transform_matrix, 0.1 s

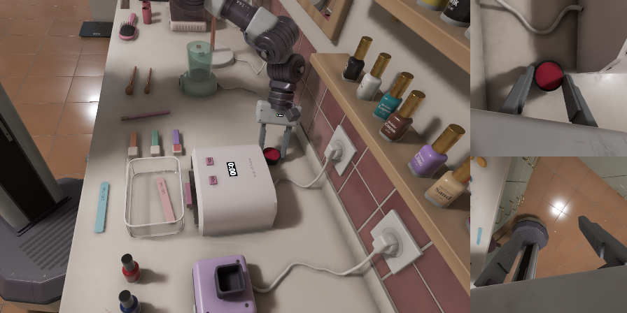R 521 -419 277, 0 0 -100, 0 -100 0, 104. L 659 382 14, 25 -40 -88, -85 -53 0, 50. Camera 822 -144 570, -31 60 -73, 82 56 11
right matrix: 1.000 0.000 -0.002 0.521 0.000 -1.000 0.000 -0.419 -0.002 0.000 -1.000 0.277; gripper: 0.104
left matrix: 0.468 -0.848 0.248 0.659 -0.749 -0.530 -0.398 0.382 0.468 0.001 -0.883 0.014; gripper: 0.050

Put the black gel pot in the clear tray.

right matrix: 1.000 0.000 -0.001 0.521 0.000 -1.000 0.000 -0.419 -0.001 0.000 -1.000 0.277
left matrix: 0.468 -0.848 0.248 0.658 -0.750 -0.529 -0.397 0.384 0.468 0.000 -0.884 0.020; gripper: 0.040
